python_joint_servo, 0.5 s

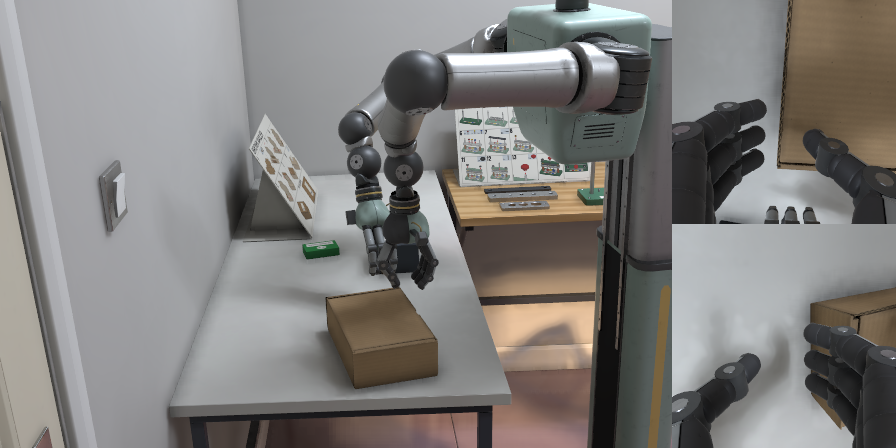R joints 62 47 -83 110 -64 -8 49, 438 -100 892, -5 41 -91, -10 91 41, 34, tips 0 -28 145, 23 24 146, 0 24 146, -23 24 146. L joints 98 14 -119 116 -63 -4 14, 403 49 925, 0 1 -100, 99 10 0, 30, tips 0 25 145, 23 -23 146, 0 -23 147, -23 -23 146. Torso joints 823. Base. Camera 667 1522 1598, -8 -94 -34, -99 10 -6
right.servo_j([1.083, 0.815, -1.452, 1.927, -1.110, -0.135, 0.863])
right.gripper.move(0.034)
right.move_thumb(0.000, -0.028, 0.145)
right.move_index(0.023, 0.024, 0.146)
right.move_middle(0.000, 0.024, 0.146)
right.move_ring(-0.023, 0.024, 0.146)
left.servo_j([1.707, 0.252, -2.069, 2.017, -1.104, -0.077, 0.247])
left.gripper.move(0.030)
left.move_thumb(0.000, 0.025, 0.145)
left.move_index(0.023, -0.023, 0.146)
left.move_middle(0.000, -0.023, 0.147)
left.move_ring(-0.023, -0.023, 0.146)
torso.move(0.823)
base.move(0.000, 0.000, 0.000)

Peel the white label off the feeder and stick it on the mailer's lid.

right.servo_j([1.084, 0.811, -1.453, 1.916, -1.110, -0.131, 0.858])
right.gripper.move(0.035)
right.move_thumb(0.000, -0.027, 0.145)
right.move_index(0.023, 0.025, 0.146)
right.move_middle(0.000, 0.025, 0.146)
right.move_ring(-0.023, 0.025, 0.146)
left.servo_j([1.705, 0.252, -2.070, 2.007, -1.102, -0.074, 0.238])
left.move_thumb(0.000, 0.024, 0.145)
base.move(-0.023, -0.003, 0.000)
